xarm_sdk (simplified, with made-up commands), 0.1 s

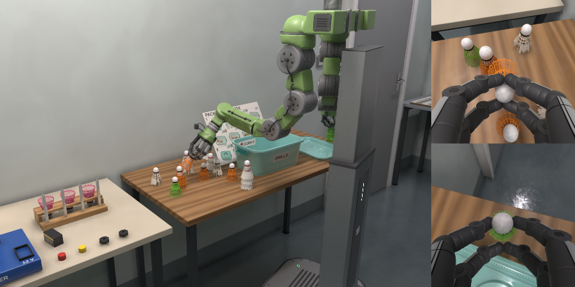R 217 -666 122, 0 -47 -89, -100 0 0, 20, tips 18 -18 146, 18 18 146, -18 7 142, -18 -6 142. L 541 272 138, 32 56 -77, 87 -50 0, 0, tips 19 8 144, 18 -6 143, -18 -7 143, -18 7 143. Base. Camera -568 1626 791, 55 -77 -32, -81 -58 -1
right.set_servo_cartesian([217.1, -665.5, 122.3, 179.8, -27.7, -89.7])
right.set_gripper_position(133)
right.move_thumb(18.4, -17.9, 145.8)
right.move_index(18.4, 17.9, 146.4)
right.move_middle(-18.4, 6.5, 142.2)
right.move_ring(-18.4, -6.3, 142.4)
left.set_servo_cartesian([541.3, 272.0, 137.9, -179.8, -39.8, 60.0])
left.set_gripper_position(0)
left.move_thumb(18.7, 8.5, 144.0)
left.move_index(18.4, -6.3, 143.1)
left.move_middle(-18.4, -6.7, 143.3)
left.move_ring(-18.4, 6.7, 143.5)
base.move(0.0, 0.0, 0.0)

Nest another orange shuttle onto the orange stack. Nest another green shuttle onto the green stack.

right.set_servo_cartesian([217.4, -665.2, 115.4, 179.8, -27.9, -89.7])
right.set_gripper_position(33)
right.move_thumb(18.4, -7.1, 141.8)
right.move_index(18.4, 1.2, 140.3)
right.move_middle(-18.4, 3.2, 140.2)
right.move_ring(-18.4, -2.9, 140.4)
left.set_servo_cartesian([541.5, 271.3, 118.3, -179.9, -40.0, 60.1])
left.move_thumb(18.7, 9.5, 145.0)
left.move_index(18.4, -6.7, 143.4)
left.move_middle(-18.4, -7.7, 144.3)
left.move_ring(-18.4, 7.7, 144.5)
base.move(0.1, -0.1, 0.0)
